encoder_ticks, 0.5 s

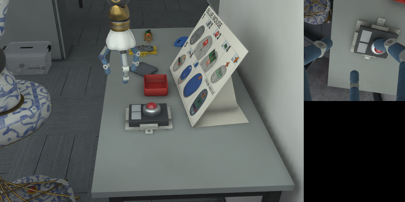R joints 24 16 -3 97 2 67 9, 452 -197 167, 0 1 -100, 79 -61 -1, 76, tips 0 -49 147, 39 23 147, -39 23 147. Torso joints 439. Base. Camera 171 -1145 701, 31 78 -55, 93 -38 -1
2322,2232,2008,3151,2066,2814,2156,76,0,-49,147,39,23,147,-39,23,147,439,0,0,2048

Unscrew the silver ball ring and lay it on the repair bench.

2247,2347,1888,3036,2129,2820,2802,66,0,-45,146,38,22,147,-38,22,146,439,0,0,2048
